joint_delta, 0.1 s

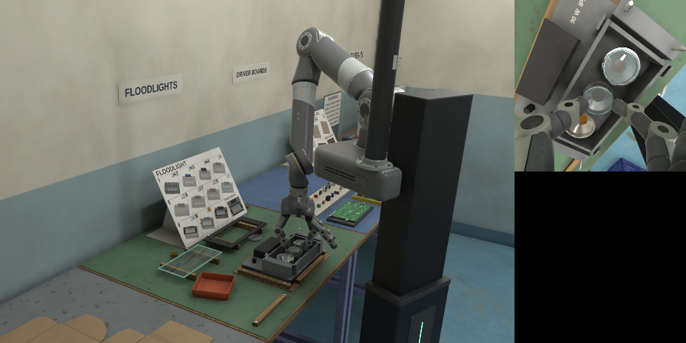R joints 12 63 23 142 54 -35 95, 301 75 88, 0 0 -100, -60 -80 1, 32, tips 0 -29 176, 30 125 157, 0 27 178, -30 124 157. Torso joints 990. Base. Camera -852 1114 830, 76 -57 -31, -59 -81 4

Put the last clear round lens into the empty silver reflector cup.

R496475501511509516487501t500500500i500500500m500500500r500500500 B500500500
